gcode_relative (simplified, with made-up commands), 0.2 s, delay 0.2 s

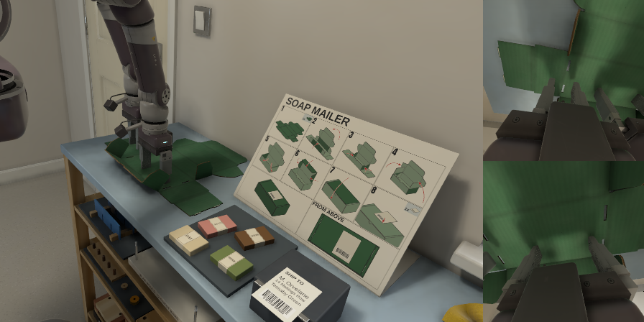R 446 -23 15, 1 0 -100, -2 -100 0, 94. L 470 119 45, -2 0 -100, -2 -100 0, 34. Base. Camera 0 -763 479, 66 62 -43, 72 -69 11

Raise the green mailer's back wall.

T1 G91 G1 X0.3 Y0.1 Z-0.2
T2 G91 G1 X27.9 Y-0.1 Z1.4
